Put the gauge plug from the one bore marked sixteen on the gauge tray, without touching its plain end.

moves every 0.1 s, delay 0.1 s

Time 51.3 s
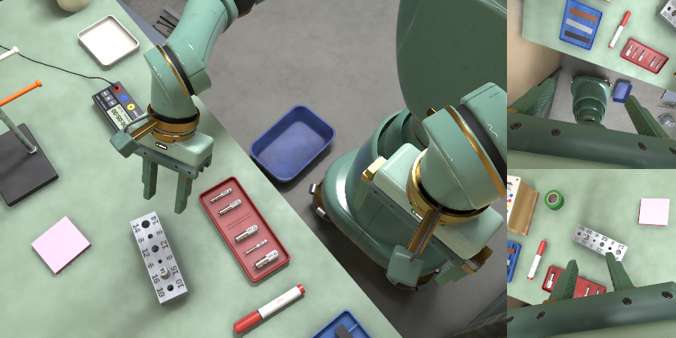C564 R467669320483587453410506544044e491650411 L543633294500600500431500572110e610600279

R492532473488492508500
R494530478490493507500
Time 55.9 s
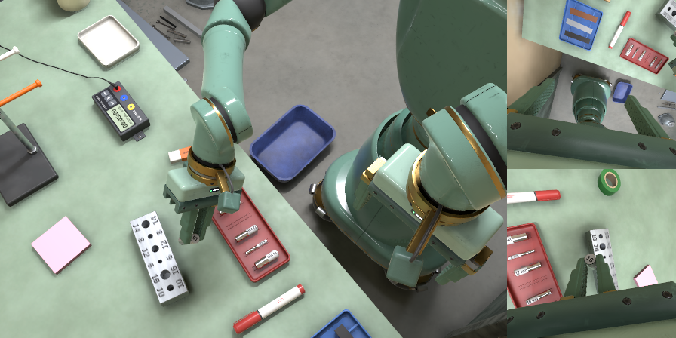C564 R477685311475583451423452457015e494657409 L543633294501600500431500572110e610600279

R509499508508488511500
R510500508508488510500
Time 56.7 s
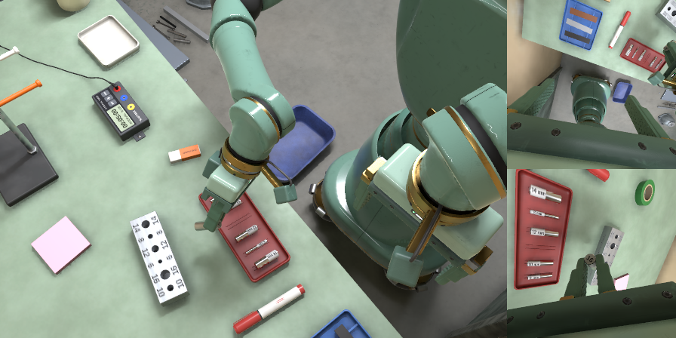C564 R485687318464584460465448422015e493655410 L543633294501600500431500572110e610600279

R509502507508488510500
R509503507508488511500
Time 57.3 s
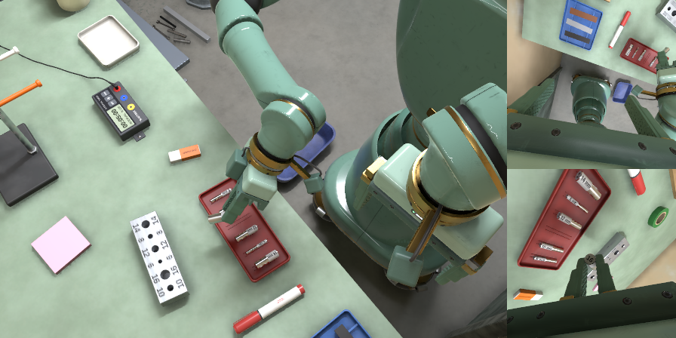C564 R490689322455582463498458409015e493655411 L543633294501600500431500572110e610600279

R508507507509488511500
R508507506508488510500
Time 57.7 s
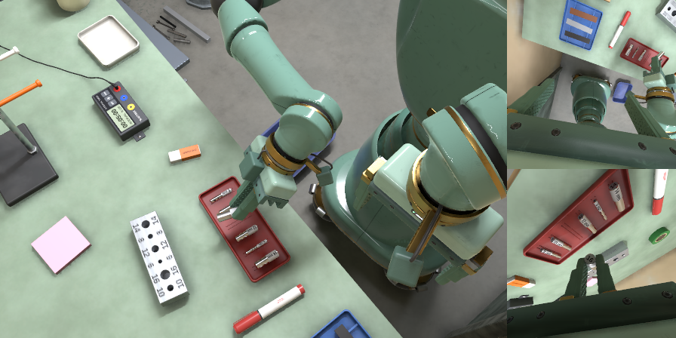C564 R494693326448578465525474407015e493655411 L543633294501600500431500572110e610600279

R505509504508488511500
R504510503508488511500
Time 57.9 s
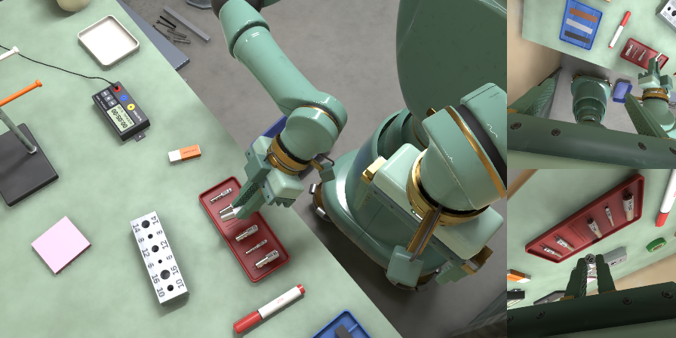C564 R495695327446576464536482408015e493656411 L543633294501600500431500572110e610600279

R503509502507489509500
R502508502505491507500
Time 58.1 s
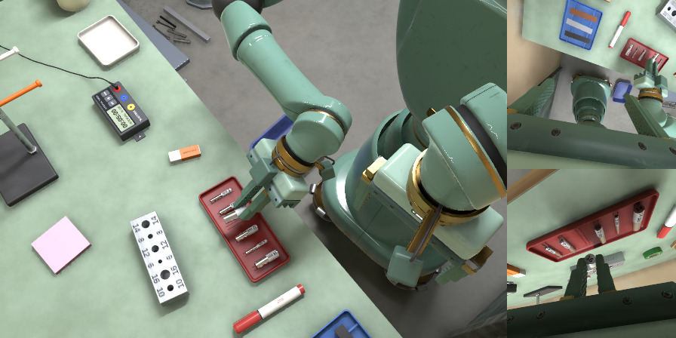C564 R496697327443573463545491411015e493656411 L543633294501600500431500572110e610600279

R502506501504493505500
R501503501503496504500
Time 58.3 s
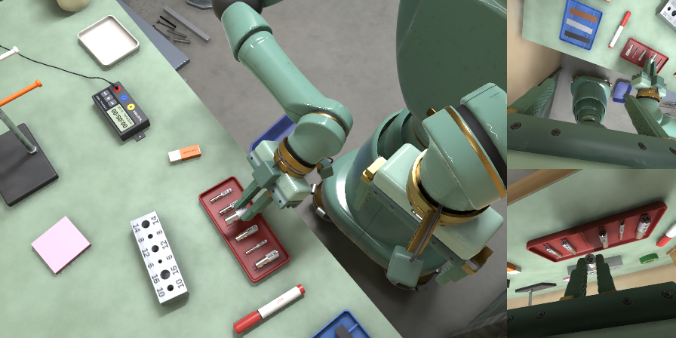C564 R496699327441572462551497414015e493657412 L543633294501600500431500572110e610600279

R500500500501498502500
hold
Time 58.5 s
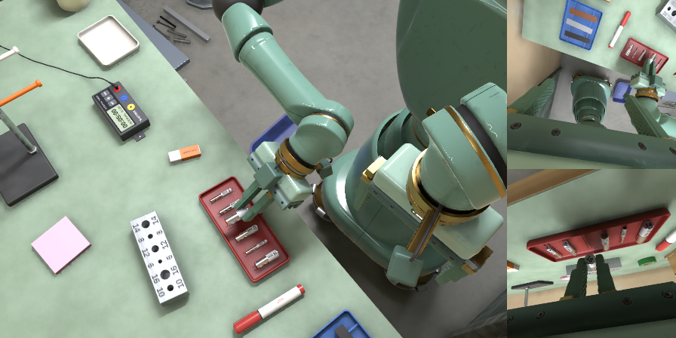C564 R496700327441571462553500415015e493657411 L543633294501600500431500572110e610600279

hold
hold
hold
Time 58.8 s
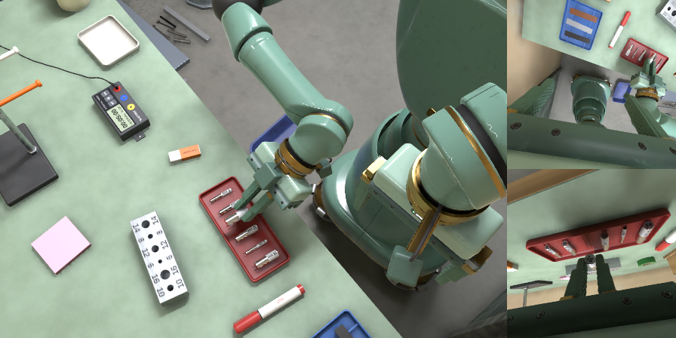C564 R496700327441571462554499416015e493657412 L543633294501600500431500572110e610600279

hold
R501499501
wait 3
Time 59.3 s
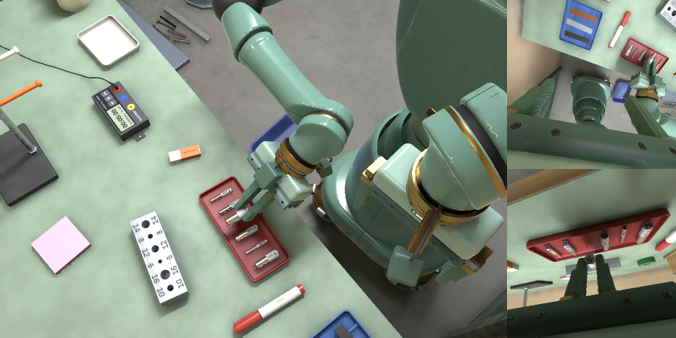C564 R496700327441571462554499416015e493657412 L543633294501600500431500572110e610600279

R502503502
R503506504
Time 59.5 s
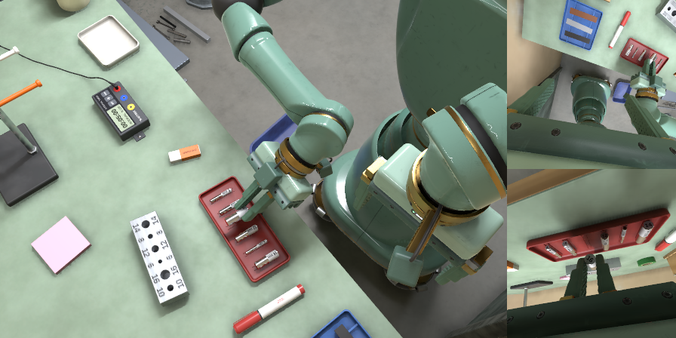C564 R496700327441571462554499416015e493657412 L543633294501600500431500572110e610600279

R502509504500499501500
R501510502
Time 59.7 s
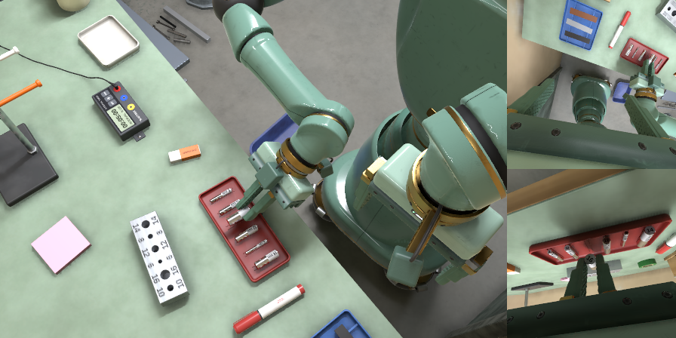C564 R497701328441571462554499416015e494657412 L543633294501600500431500572110e610600279

R501509501
R501507501
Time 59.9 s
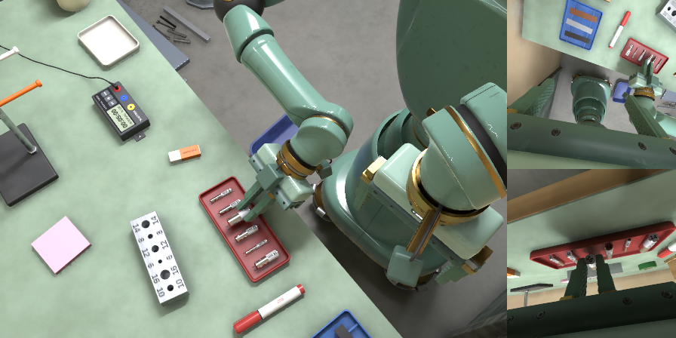C564 R497704329441571462554500416015e494658413 L543633294501600500431500572110e610600279

R501505501
R500503500
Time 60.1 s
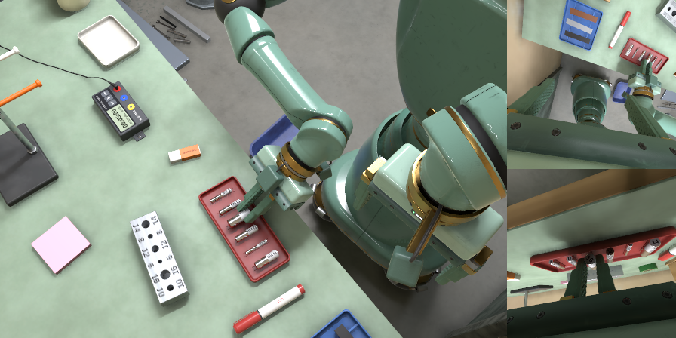C564 R497706329441571462554500416015e494659413 L543633294501600500431500572110e610600279

R500501500
hold
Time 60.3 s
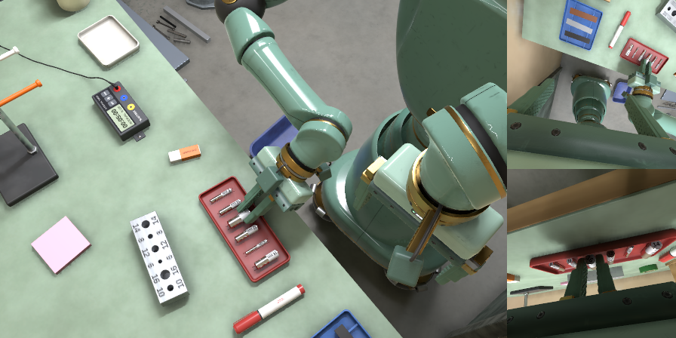C564 R497706329441571462554500416015e494659413 L543633294500600500431500572110e610600279

hold
R500499500500500500510
R500499500500500500505
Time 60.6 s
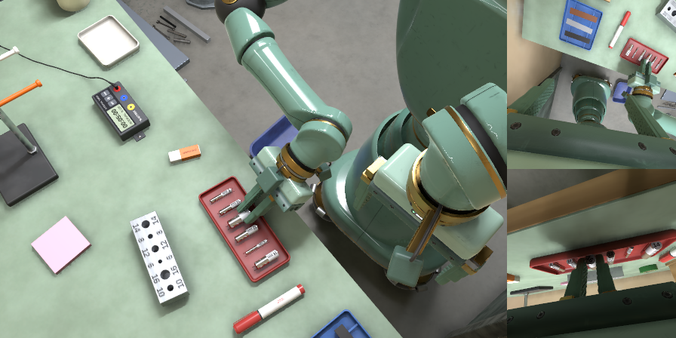C564 R497707329441571461554500416015e494660413 L543633294500600500431500572110e610600279

hold
hold
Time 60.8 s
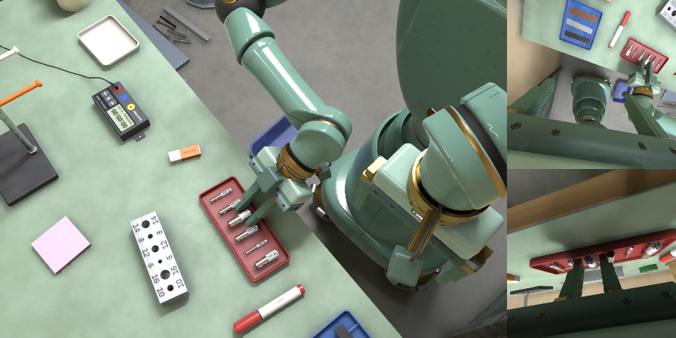C564 R497706329441571462554500416020e494659413 L543633294500600500431500572110e610600279

R501497501
R503493502
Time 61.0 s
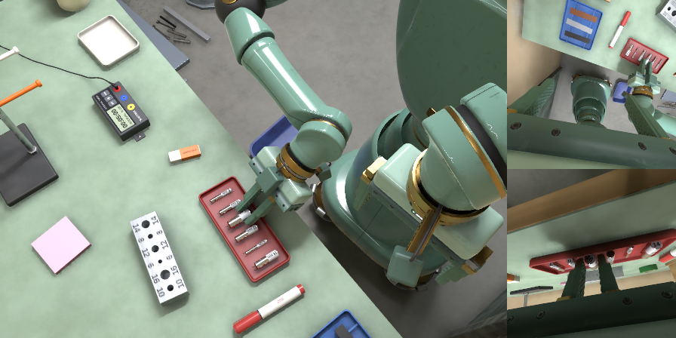C564 R497706329441571461554500416020e494659413 L543633294501600500431500572110e610600279

R505487503
R507480505
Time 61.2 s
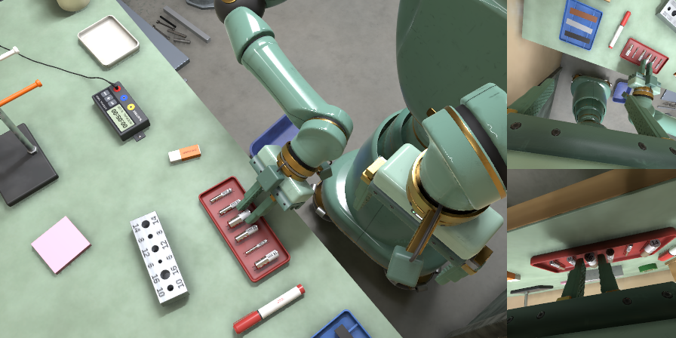C564 R498705329441571461554500416020e494659413 L543633294501600500431500572110e610600279

R511472507
R515466510e496488497
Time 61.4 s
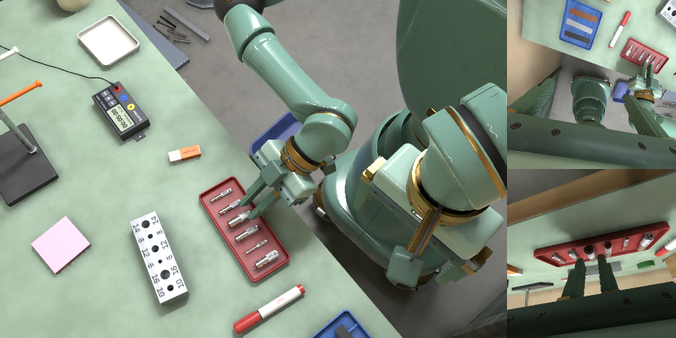C564 R499701330441571461555500416020e494658413 L543633294501600500431500572110e610600279

R516463511
R517462511
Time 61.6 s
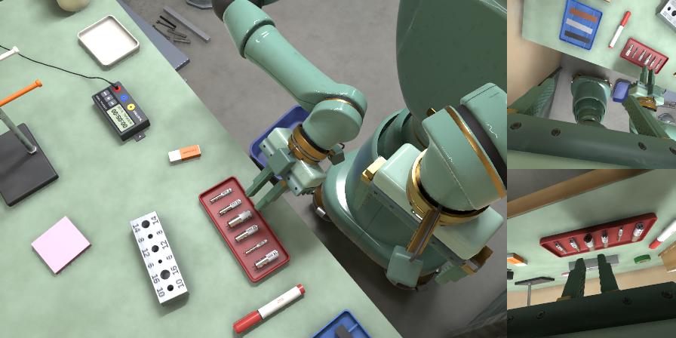C564 R502693332441571461555500416020e493656413 L543633294501600500431500572110e610600279

R516467510
R513475508
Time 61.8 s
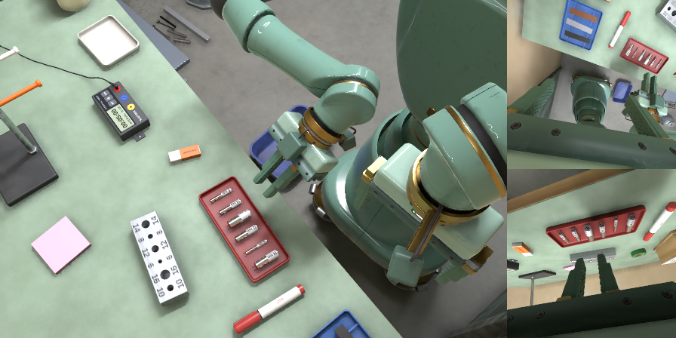C564 R506685335441571461555500416020e492653411 L543633294501600500431500572110e610600279

R508484505
R503493502
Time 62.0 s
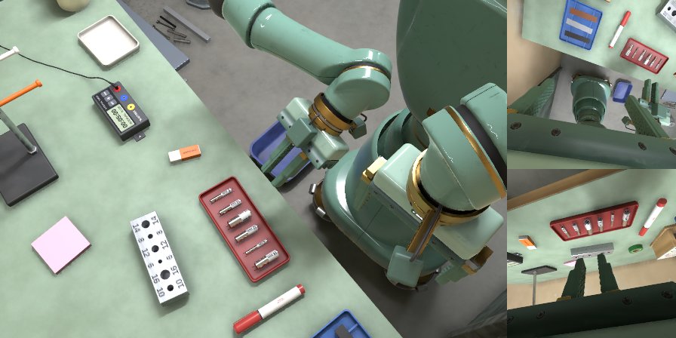C564 R509679337441571461555500416020e491650410 L543633294501600500431500572110e610600279

hold
hold
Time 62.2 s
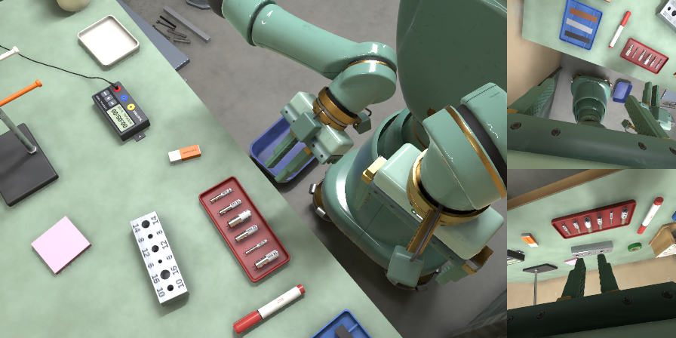C564 R510678337441571461555500416020e491649409 L543633294501600500431500572110e610600279

hold
hold
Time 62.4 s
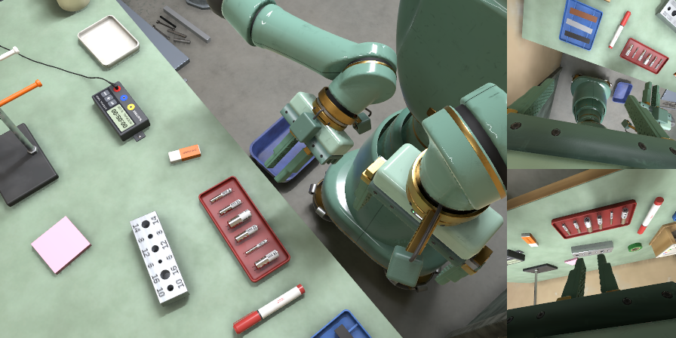C564 R509678337441571461555500416020e491649409 L543633294501600500431500572110e610600279

hold
hold
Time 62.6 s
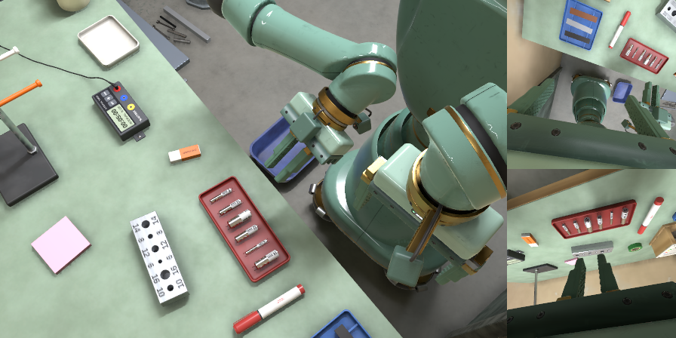C564 R509678337441571462555500416020e491649409 L543633294500600500431500572110e610600279

hold
hold
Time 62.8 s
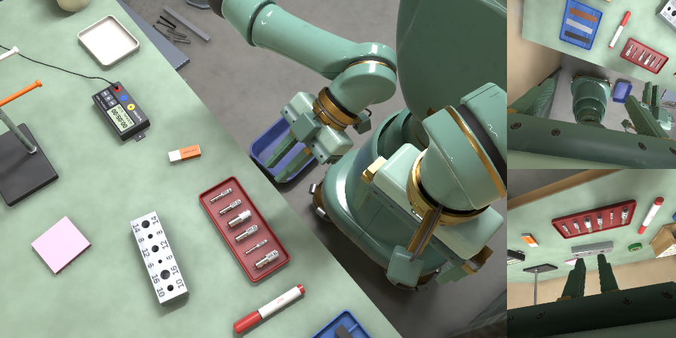C564 R509678337441571462554500416020e491648409 L543633294500600500431500572110e610600279

hold
hold
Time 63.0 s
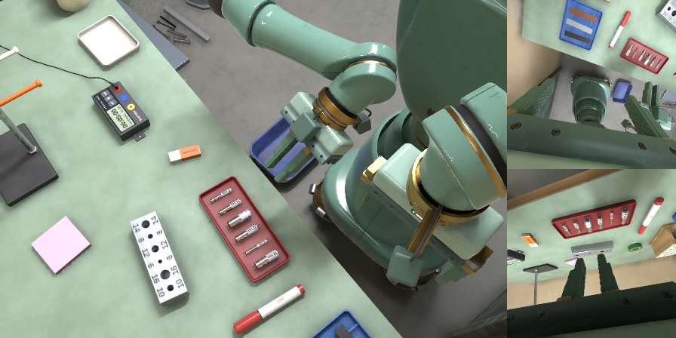C564 R509678337441571462554500416020e491648409 L543633294500600500431500572110e610600279

done
